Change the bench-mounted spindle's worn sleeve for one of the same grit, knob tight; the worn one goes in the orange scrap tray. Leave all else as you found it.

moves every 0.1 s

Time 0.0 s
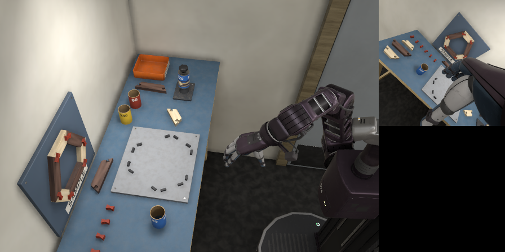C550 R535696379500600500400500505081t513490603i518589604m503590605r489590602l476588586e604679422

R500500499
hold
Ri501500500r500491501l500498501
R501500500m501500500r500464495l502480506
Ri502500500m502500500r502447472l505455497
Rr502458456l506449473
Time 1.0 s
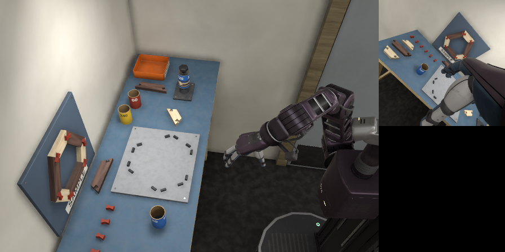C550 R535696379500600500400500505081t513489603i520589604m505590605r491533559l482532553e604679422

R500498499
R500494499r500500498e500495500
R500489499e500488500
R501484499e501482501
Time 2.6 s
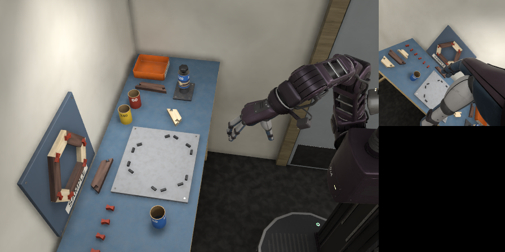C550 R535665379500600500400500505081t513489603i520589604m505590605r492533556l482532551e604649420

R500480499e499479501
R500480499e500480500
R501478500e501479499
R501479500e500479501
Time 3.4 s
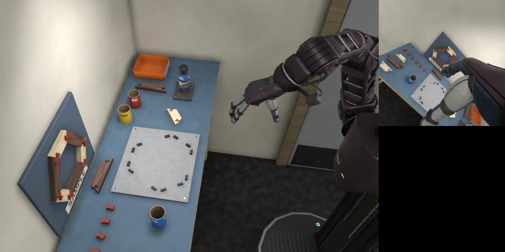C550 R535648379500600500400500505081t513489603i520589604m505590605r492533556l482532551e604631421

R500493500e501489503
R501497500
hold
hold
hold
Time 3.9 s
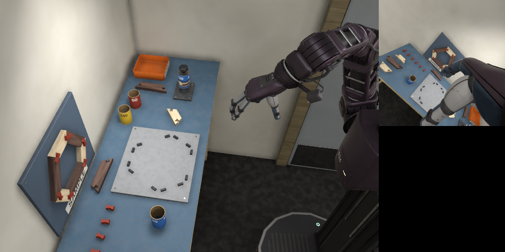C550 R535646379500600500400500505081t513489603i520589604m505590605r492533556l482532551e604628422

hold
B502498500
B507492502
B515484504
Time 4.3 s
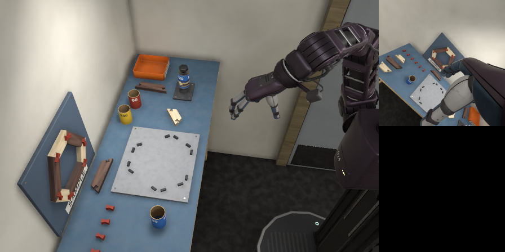C550 R534646380500600500400500504081t513489603i520589604m505590605r492533556l482532551e603628423

B524476506
B531469508
B536463510
B541457511
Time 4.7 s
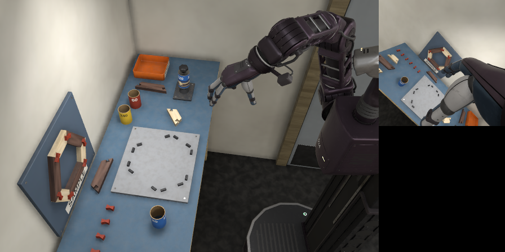C550 R521646393500600500400500502081t513489603i520589604m505590605r492533556l482532551e590628435

B544455511
B545454511
B545454512
B544455512
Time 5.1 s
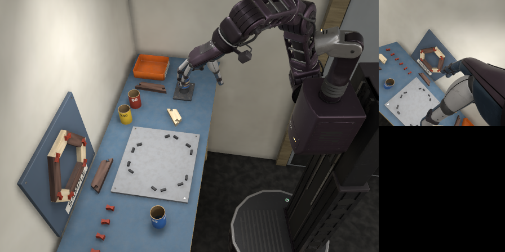C550 R502646410500600500400500498081t513489603i520589604m505590605r492533556l482532551e570628454

B541459510
B536463509
B529470508
B523476506
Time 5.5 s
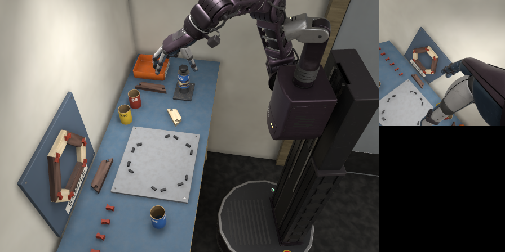C550 R487646422500600500400500496081t513489603i520589604m505590605r492533556l482532551e554628469

B515484504
B507493502
hold
hold
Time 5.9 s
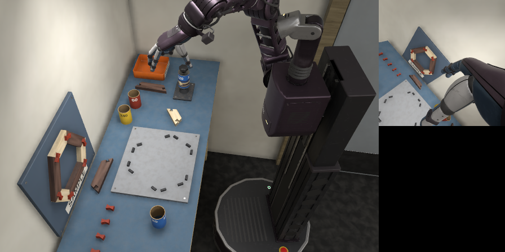C550 R485646423500600500400500495081t513489603i520589604m505590605r492533556l482532551e549628472

hold
hold
R499500501
R500501499
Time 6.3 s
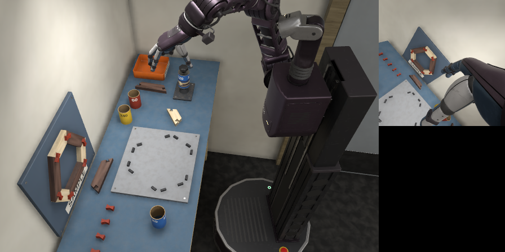C550 R484646424500600500400500495081t513489603i520589604m505590605r492533556l482532551e549628472

R500504497497500498500
R498508497494501495500
R495512497491502492500
R493516496487502489500
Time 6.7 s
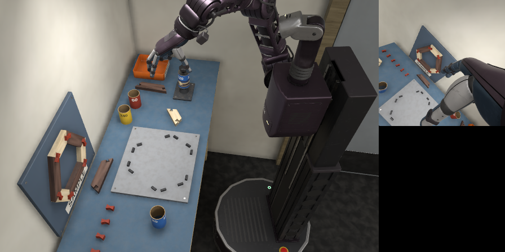C550 R483650422509599489400508497081t513489603i520589604m505590605r492533556l482532551e546629474

R493520494483503486500
R493523494481505482500e473511522
R493524494478507479500e468515526
R492525495476510475500e467519529
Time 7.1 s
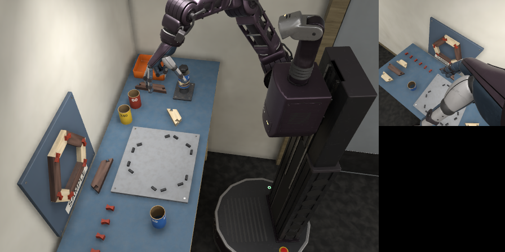C550 R481660419533585459406535498081t513489603i520589604m505590605r492533556l482532551e535633483

R493524496474512471500e466523531
R493523499473514467500e465529535
R491521503472516463500e465535538
R489518508473518459500e468541540
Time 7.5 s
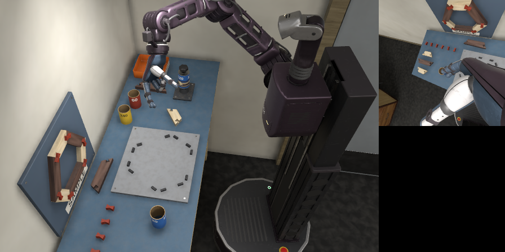C550 R477668418551537423436576493081t513489603i520589604m505590605r492533556l482532551e520646498

R486517513473520455500e472547542
R483517520474522452500e477553545
R480518529475522448500e484558547
R477521538476522445500e493561548
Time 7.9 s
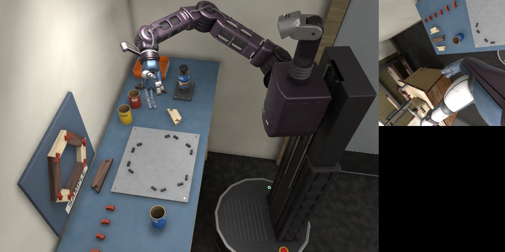C550 R468674428524471407498595470081t513489603i520589604m505590605r492533556l482532551e511668517

R475525546477521443500e502561547
R475530553477520441500e512561547
R477536560478519440500e522558546
R482542566478518440500
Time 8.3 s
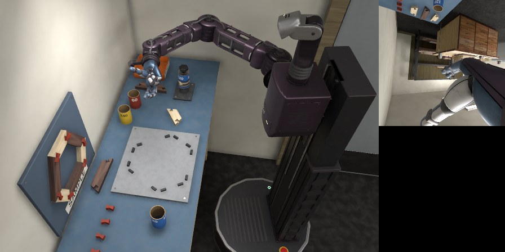C550 R455687453457449425554553434081t513489603i520589604m505590605r492533556l482532551e515693537

R488546570478517441500e541545543
R496548571478516442500e547540539
R504547570478515444500e552528535
R512546568478515446500e556515532
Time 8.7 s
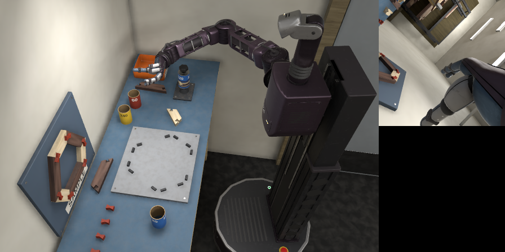C550 R453709486412489454548477415081t513489603i520589604m505590605r492533556l482532551e535709555

R517542565478516448500e555503527
R519537564478518449500e555491523
R519530563478522451500e552480518
R519523563479527452500
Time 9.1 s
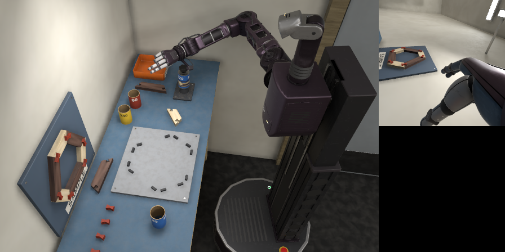C550 R461726515415546475486434426081t513489603i520589604m505590605r492533556l482532551e559706565

R520516560480531454500
R521510555481534457500
R522505545484534462500
R522502535487533467500
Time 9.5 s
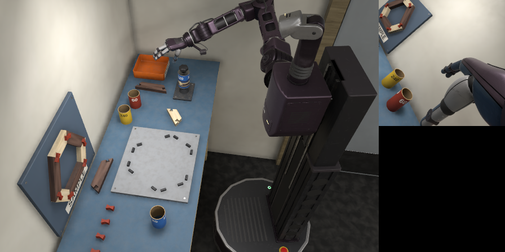C550 R471731538448585492420449469081t513489603i520589604m505590605r492533556l482532551e573688566

R522499526489531472500
R522498520491530476500e506465491
R521497514494527479500e501466489
R519496509497525482500e497468488
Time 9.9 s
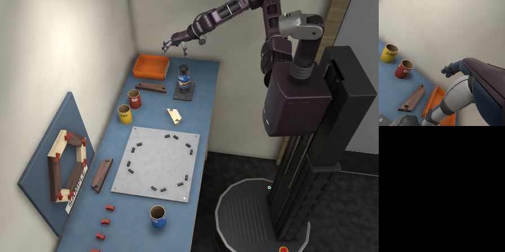C550 R482731547478597496403479513081t513489603i520589604m505590605r492533556l482532551e575672562

R517496504498522485500e495472488
R515496501499519487500e494476489
R513497500500515489500e494481490
R511498499501512492500e494485491
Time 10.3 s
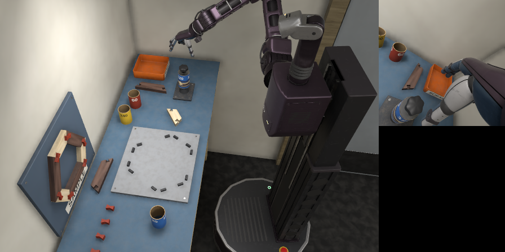C550 R488730548494600499407495537081t513489603i520589604m505590605r492533556l482532551e573662557

R508498498501509494500
R505498498501506496500
hold
hold
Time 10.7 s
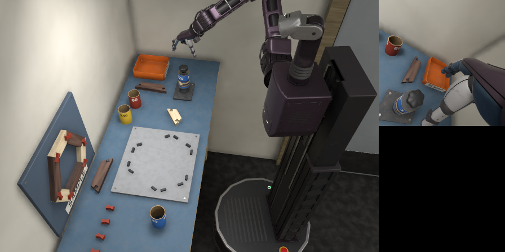C550 R491729547500600500411500546081t513489603i520589604m505590605r492533556l482532551e571658555

R500500499500500500500
hold
R500502499500502500500t500509501i500488501m500491500
R499509498500507500500t500512501i500485501m500488500
R498518497500511500500t500514501i500487500m500488500
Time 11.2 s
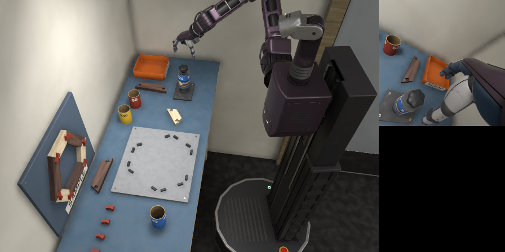C550 R491731547500600500413500550070t513497605i520578606m505582605r492533556l482532551e570659556

R497527496500514500500t500511500i500496500m500489500
R497532496500516500500t500505500i500496500m500495500
R498533497500516500500t500504500m500495500
R499529498501515500500t500505500i500496500m500498500r500500499l500500499e477519503
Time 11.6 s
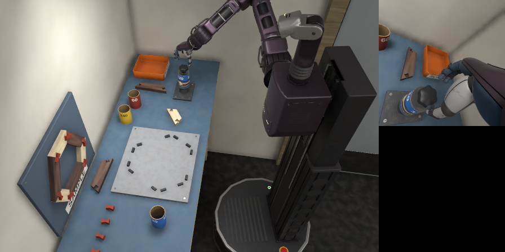C550 R489744546500600499427501568052t513507605i520571605m505572605r492533556l482532551e560669559

R500522498501514500500t500501500i500499500e480512500
R500513498500519500500e478503495
R501506499500534500500e462480477
R500501499500547500500e448465458
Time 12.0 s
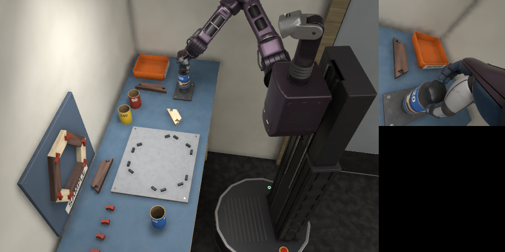C550 R490751547501600500454501589049t513508605i520570605m505571605r492533555l482532550e548668555

R498499498500552500500e451476458
R499499498500552500500e461491466
R501499500500553500500e467499472
R501499499500544500500
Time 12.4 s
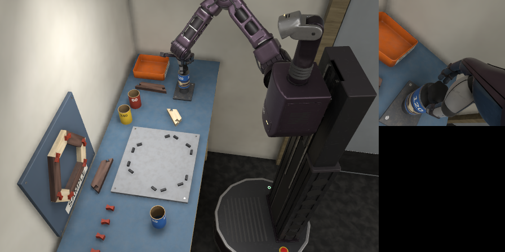C550 R489751546500600500530500595050t513508605i520570605m505571605r492533555l482532550e530661539

R500499498500523500500
R501499499
hold
hold
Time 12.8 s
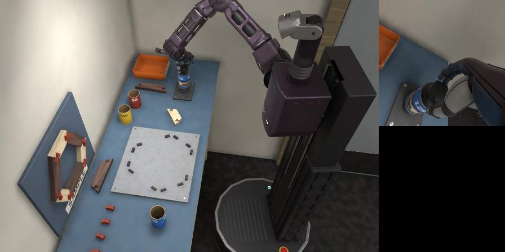C550 R489750546500600500549500587050t513508605i520570605m505571605r492533555l482532550e527662537

hold
hold
R501499499
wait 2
R502499498t500503500i500497500m500496500
R503499497t500504500i500495500m500495500
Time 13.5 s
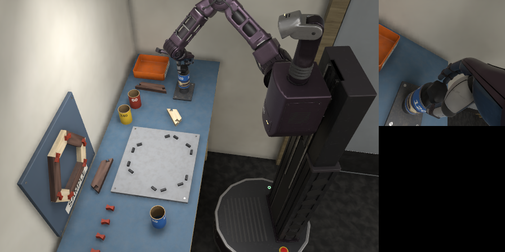C550 R489750546500600500549500587048t513509605i520570605m505570605r492533555l482532550e527662537

Rt500504500i500495500m500495500
R501500499500499500500t500504500i500495500m500495500
R501500499500493500500t500504500i500495500m500495500
R501499499500487500500t500504500i500495500m500495500
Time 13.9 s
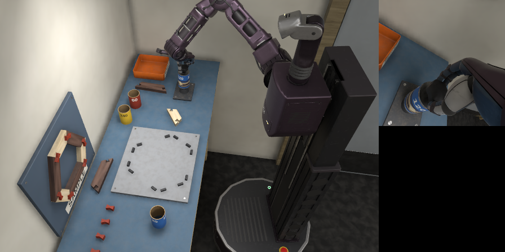C550 R490751546500600500545500589037t513514605i520563605m505563605r492533555l482532550e528662538

R501499499500484500500t500504500i500499500m500495500
R501499499500482500500t500506499i500496499m500497499
R500499499500481500500t500520496i499490498m500492497r500501498l500501499
R500499499500481500500t501531490i498484496m500487495r500500497l501500498
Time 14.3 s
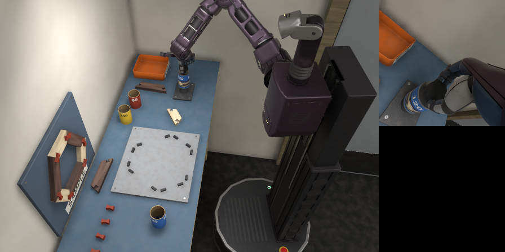C550 R490750546501600500521500598033t515516605i520562605m505561605r492534555l482533549e531660539

R500499499501481501500t500533488i498483495m500485494l501500498
R500499499501479501500t498534487i499480495m500484494r500500498l501500498
R499499500500466500500r500500498l500500498
R498499500500452500500t494533487r500500498l500500498e532497520
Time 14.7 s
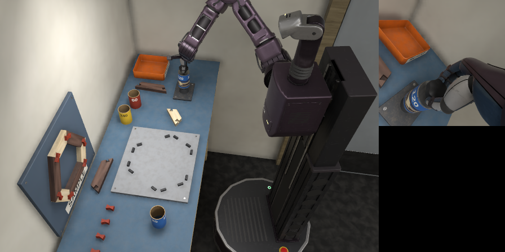C550 R490750546500600500485500599031t520517604i520562605m504559605r492534552l483533547e537659543

R499499499500445501500t493533487r500500498l500500498
R499499498500444500500e542501522
R501499498500444500500i497482495r500501498l500501498e537499515
R501499498500444500500
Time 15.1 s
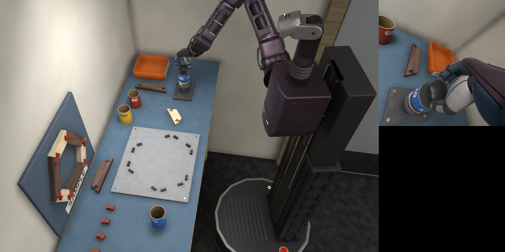C550 R490750546500600500417500556031t510517604i521560606m505561605r492534549l482533544e553658551

R501499499500445500500t504533488
R501499499500445500500
R501498500500445500500t506533488m500482493r500501499l500501499
R501498500500446500500e484504497
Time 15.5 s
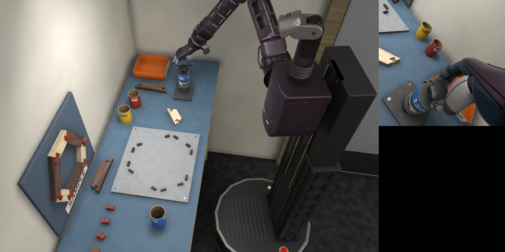C550 R490750545500600500401500487031t509517604i520560606m505561605r492534548l482534544e555656550

R501499499500446500500
R502498499500445500500
R502498499500445500500t506533487r499501499
R501498499500446500500
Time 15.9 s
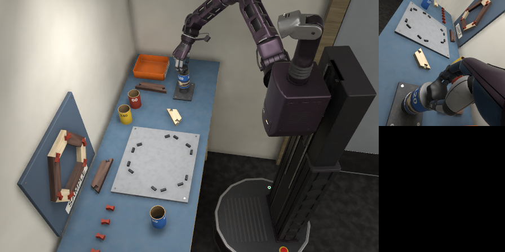C550 R490750546500600500451500413031t511517604i520560606m506561605r492535547l482535543e546663551

R502498499500445500500e466522493
R502498499500449500500
R502498499500468499500
R502498499500488500500
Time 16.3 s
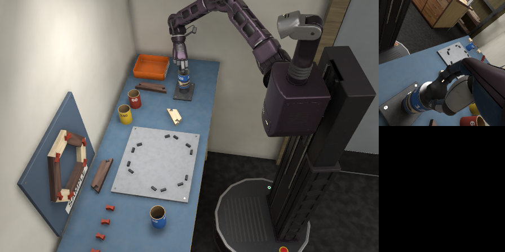C550 R489750546500600500514500401031t512517604i520561606m506561605r491536547l482535543e534670548

hold
hold
R501499499500500500500
hold
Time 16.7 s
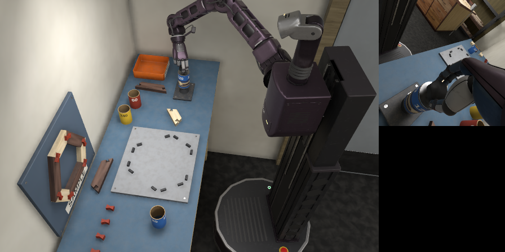C550 R489750546500600499520499402031t512517604i520561606m506561605r491536547l482535543e533671548

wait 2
R501499499500500500500
hold
Rt505533488i497481494
hold
Rt505532489i498482495m499484494
R502499499500501500500t502516496i499491498m500492497
R502498499501503500500t500499500i500501500m501500500
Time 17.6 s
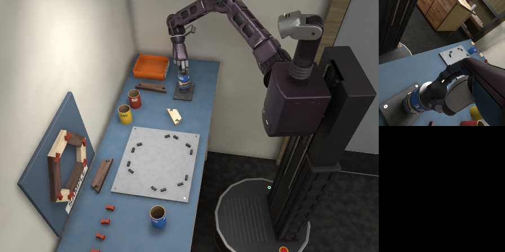C550 R490750546500600499519499402032t512516604i520561606m505561605r491536547l482535543e533671548

R502498499501506500500t500498500i500503500m500502500
R502498499500508500500t501496500i500504500m500504500
R502499499500521500500t501494500i500507500m500507500r500499502l500499502
R501499499500540500500t501496500i500504500r500499503l500499503
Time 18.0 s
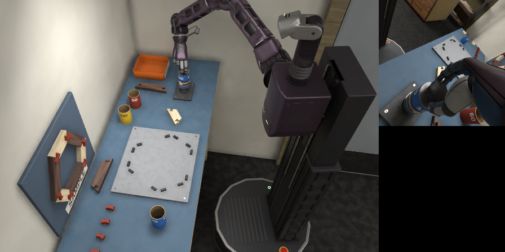C550 R490750546500600500494500400044t513511604i520567606m506567606r491535548l482534544e537669549

R501499499500552500500t500499500i500501500m500501500r501497504l501498503
R501499498500555500500t500501500r500499505l501499504
R501499498500555500500t500502500
R500499499501555501500r500501503l500500503
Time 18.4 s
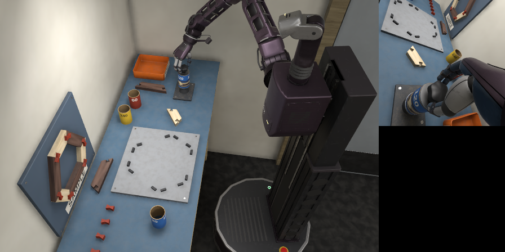C550 R490750545500600499422500437043t513511604i520567606m506567606r491534553l482533548e550660551

R500499500501555500500r500500502
R500499500500555500500
R500499500501556500500r500500501l500500501
R500500499501555500500
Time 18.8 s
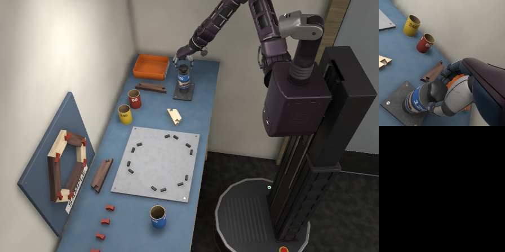C550 R490750545500600499400500505043t513512604i520567606m506567606r492534555l482533550e557656551

R499500499501555500500
R499500500501555500500e477507496
R499499499501554500500
R498499498501555500500e459500480
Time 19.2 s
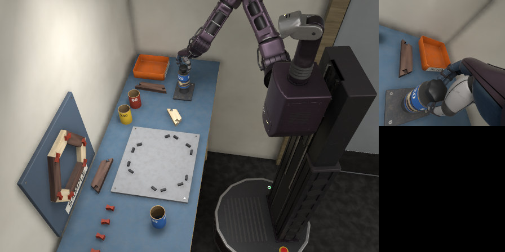C550 R490750546500600499436500577043t513512604i520567606m506567606r492534555l482533550e549658549

R498499499500555500500
R499500499500556500500
R499500499500556500500e465506478
R499500498500554500500
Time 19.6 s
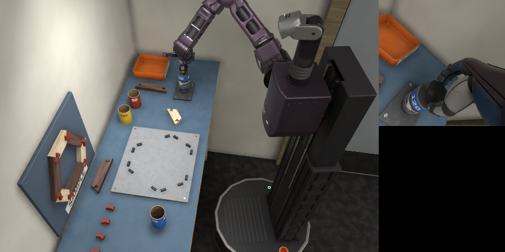C550 R490750546499600500524500597043t513512604i520567606m506567606r492534555l482533550e533659540

R499500497500541499500
R500500498500519499500
hold
hold
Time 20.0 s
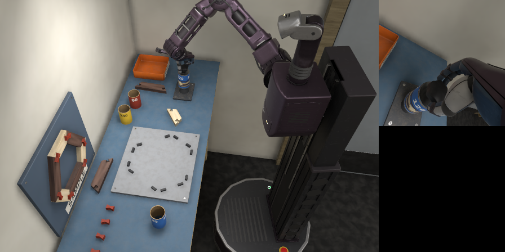C550 R490750545500600500549500587043t513512604i520567606m506567606r492534555l482533550e527662537

Rt500501500i500498500m500498500
R501499499500498500500t500505500i500494499m500494499
R501499500500497500500
R501499500500495501500t500505500i500494500m500495500
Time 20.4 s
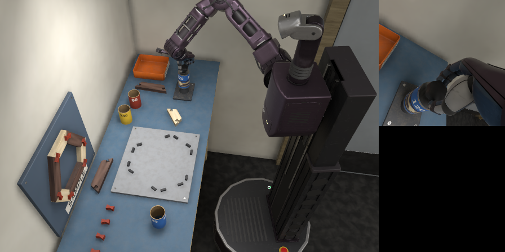C550 R490750546500600500546500589035t513515605i520563605m505562605r492534555l482533550e528661537

R501499499500489501500i499498500m500499500
R501499499500472500500t501516497i499493499m500494498r500500498l501500498
R500500499500454500500t502526492i498488497m499489496
R501499499500446500500t502529490i499486496m499487495r500500497
